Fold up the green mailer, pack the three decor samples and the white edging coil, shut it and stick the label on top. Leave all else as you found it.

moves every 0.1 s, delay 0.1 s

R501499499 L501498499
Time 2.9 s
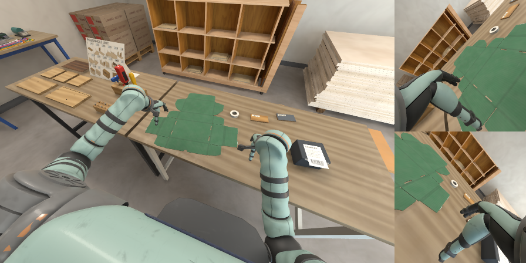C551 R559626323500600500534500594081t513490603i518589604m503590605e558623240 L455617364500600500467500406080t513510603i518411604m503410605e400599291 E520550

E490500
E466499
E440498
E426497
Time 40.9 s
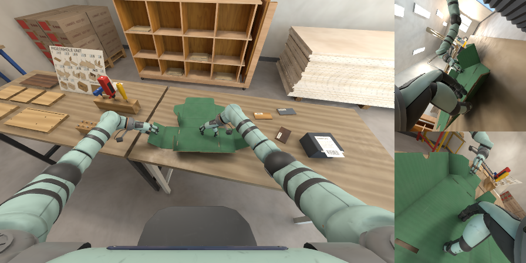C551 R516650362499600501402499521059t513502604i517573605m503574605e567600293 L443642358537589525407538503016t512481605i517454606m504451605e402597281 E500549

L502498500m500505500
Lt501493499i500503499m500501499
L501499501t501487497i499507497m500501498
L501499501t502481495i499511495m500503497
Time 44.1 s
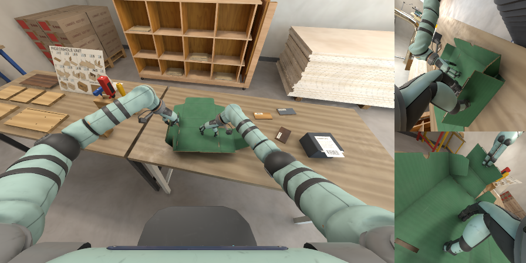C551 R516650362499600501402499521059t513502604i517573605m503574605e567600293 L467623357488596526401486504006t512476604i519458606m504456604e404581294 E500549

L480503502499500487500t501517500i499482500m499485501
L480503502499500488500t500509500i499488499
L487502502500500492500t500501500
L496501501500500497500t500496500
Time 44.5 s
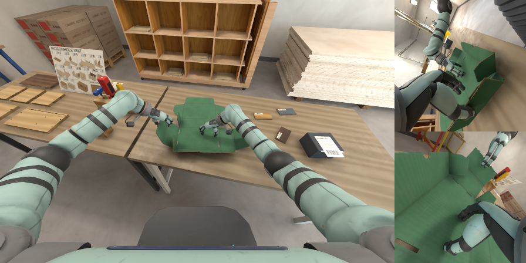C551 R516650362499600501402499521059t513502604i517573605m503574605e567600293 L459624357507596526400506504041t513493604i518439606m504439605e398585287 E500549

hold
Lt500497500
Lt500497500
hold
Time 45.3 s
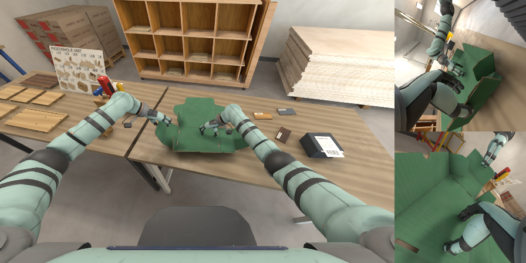C551 R516650362499600501402499521059t513502604i517573605m503574605e567600293 L458624357509596526400509504038t513489605i518437605m504438605e397586286 E500549

hold
R501511498 L493485501496499492500t500503500i500497501m500496501
R501508498t500501500i501503500m500502500 L491474502492498485500t500510499i500491500m500491500
R501502499499501499500t500499501i501505501m500504501 L513483503490494490500t500513499i500488500m500487500
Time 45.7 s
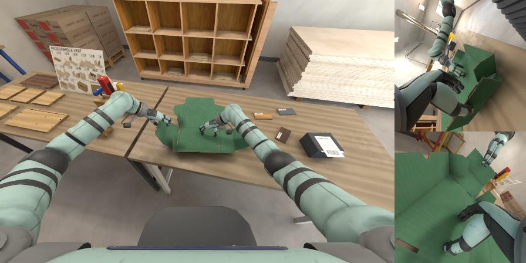C551 R516650362499600501402499521059t513502604i517573605m503574605e566600293 L457622357514596524401514503038t513488605i518437605m503437605e396585285 E500549

R501496499499502499500t500497500i501506500m500505500 L540496504489491499500t500509500
R502489500500502500500i500507500m500505501 L552502503489490504500t500503500
R505483499501502500500t500502500i500499499m500499500 L552505501491490505500t500498500
R508480498501504501500t500507501i500497500m500497500 L546511499493491504500
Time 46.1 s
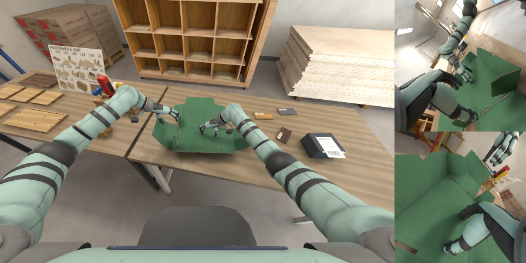C551 R517648361500600500403500523066t513500604i518578605m503579605e568600291 L470619357518598510402519488062t513499605i518425605m503425605e403583290 E500549

R512479498501505502500t500503500i500499500m500498500 L539518498495493504500
R516478498501506504500t500506500i500497500m500499500 L531526498497494505500
R519478498501507505500t500499500i500499500m500499500e516505491 L526533499498496505500
R521478498502508505500 L524535499499497504500
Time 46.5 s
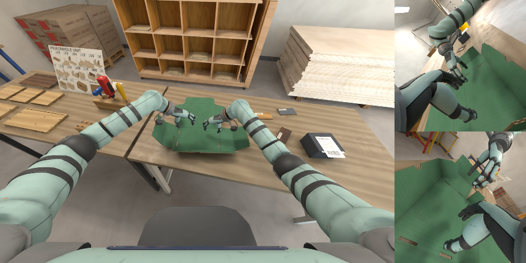C551 R523638361495600502405495532058t513506604i518575605m503577605e577602288 L488629357509600502404509475059t513497604i518425605m503424605e417586297 E500549

R521478498502508504500 L523535498499497504500
R521478498501508504500 L523536498499497505500
R520479498501507504500 L521533498500497505500
R512487498501504503500 L513519498
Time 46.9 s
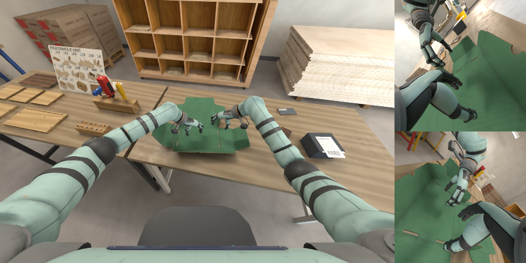C551 R530630361490599505410489542059t513503605i518575605m503576605e583603285 L497644357503600500404502471059t513497604i518425605m503424605e427590297 E500549

L504505498
R499499499
hold
hold
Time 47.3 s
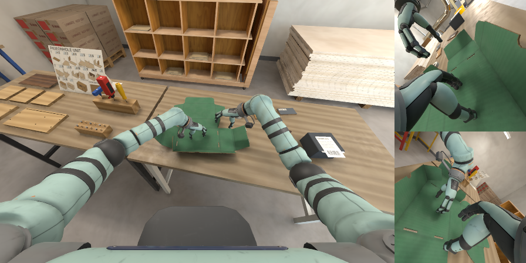C551 R533627361487599506412486545060t513503605i518575605m503576605e585603283 L500649357500600500405500470059t513497604i518425605m503424605e431592297 E500549

hold
L500498498
R500499498 L499497497
hold
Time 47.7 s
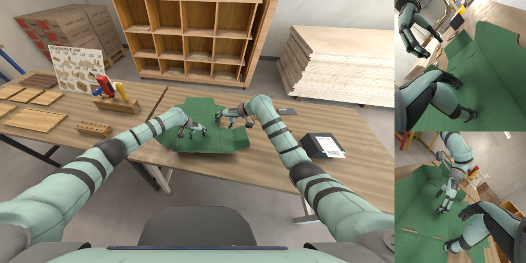C551 R533627360487599506412486545060t513503605i518575605m503576605e585603283 L500649357500600500405500470059t513497604i518425605m503424605e431592297 E500549

hold
hold
R507504477501507501500 L500501499
R514508454501514502500 L500503499
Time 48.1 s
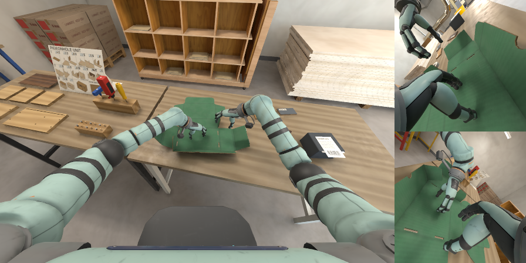C551 R534627360488599506412486545060t513503605i518575605m503576605e586603283 L500649356500600500405500470059t513497604i518425605m503424605e431592297 E500549

R517508445502516502500e521528441 L501503497
R517509446502516502500e514525439 L501504497
R516510447501517502500e509521437 L500506498t501500500
R515511449501516502500e504517435 L499508498
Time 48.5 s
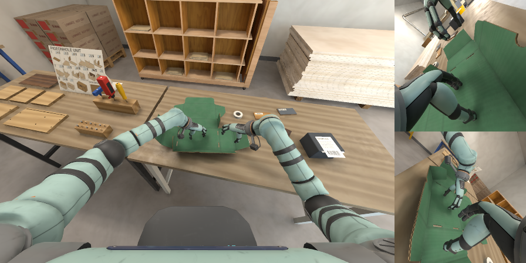C551 R540631340487598512425482563060t513503605i518575605m503576605e595614259 L501650357500600501405501469060t511498604i518425605m503425605e431592297 E500549

R514514450501514502500e498512434 L499509498
R511519453500512501500e493508435 L499511498t503499500m501498501
R506527461500507501500e490504443 L499511498t503498501
R502533472 L499511498499500501500t504497501i500498501
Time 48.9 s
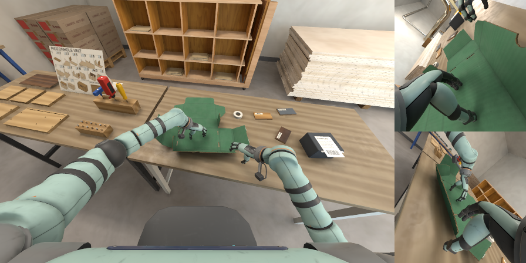C551 R547639317488598517442479578060t513503605i518575605m503576605e593620225 L501650358501600501405501469060t511498604i517425605m503426604e433592298 E500549

R502525497499499500500
R503511523500496500500 Lt505497501i501498501m501497502
R504496535500491500500 Lt505497501
R504485538500488500500e519491548 Lt505497501
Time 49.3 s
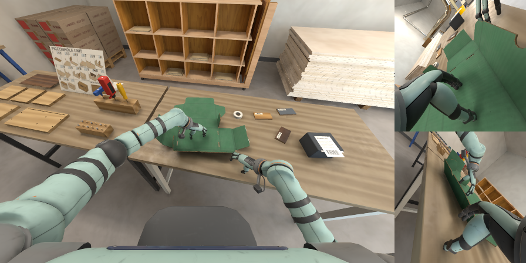C551 R548648317487598517440478577059t513503605i518575605m503576605e594620225 L501650358501600501405501469060t511498604i517425606m503424605e433592299 E500549

R498481536501486501500e514489549 Lt503498501i501496500m500499501
R489482533501484501500e508489548 Lt501494500i501500500m500501500
R479485527501483501500e500490546 Lt500488500i500503500m500503500
R470489520500482501500m500502500e493492541 Lt500482499i500507499m500505499
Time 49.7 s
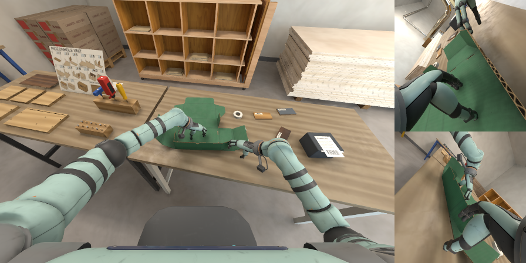C551 R546641331483597515425477562059t513503605i518575605m504574605e600616247 L501650358501600501405501469059t513498605i517426606m504425605e432592298 E500549

R465495508500481500500m500503500e489496533 Lt500481499i500508500
R463503496499482499500e487499522 Lt500484500i501506500m500503500
R465514486499484498500i501506500e486504510 Lt500490500i501504500m500499500
R472519482499487498500i501505500 Lt500495500i501502500
